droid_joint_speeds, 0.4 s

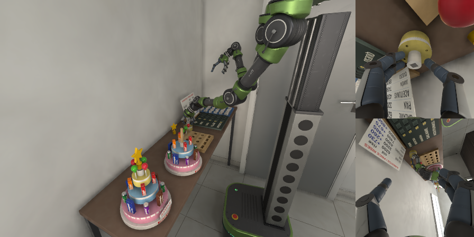R joints 57 16 131 -132 107 19, 409 -439 1262, 31 53 -79, -87 50 0, 100, tips 0 -59 146, 12 58 147, -12 58 147. L joints -38 27 49 -41 -48 -84, 598 -144 881, 18 -33 -93, 87 49 0, 40, tips 0 29 146, 12 -28 147, -12 -28 147. Torso joints 785. Base. Camera 230 1056 1514, 32 -85 -42, -94 -34 -5

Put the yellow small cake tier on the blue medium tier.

[0.00, 0.00, 0.00, 0.00, 0.00, 0.00, 0.21, 0.000, 0.000, 0.000, 0.000, 0.000, 0.000, 0.000, 0.000, 0.000, 0.00, 0.00, 0.00, 0.00, 0.00, 0.00, 0.81, 0.000, -0.016, 0.000, 0.000, 0.016, 0.000, 0.000, 0.019, 0.000, 0.000, 0.000, 0.000, 0.000]
